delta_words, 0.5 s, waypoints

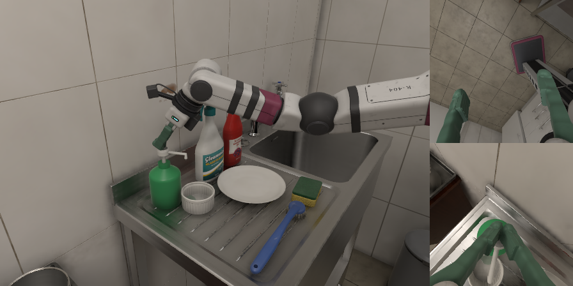R -134 320 659, -55 82 12, 21 0 98, 0. L 332 127 -57, 0 100 0, -10 0 99, 100. Camera 499, 0 44 90, 100 -1 0

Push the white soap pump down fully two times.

R left 1 up 6 tipaway 0 L left 1 away 1 tipaway 0
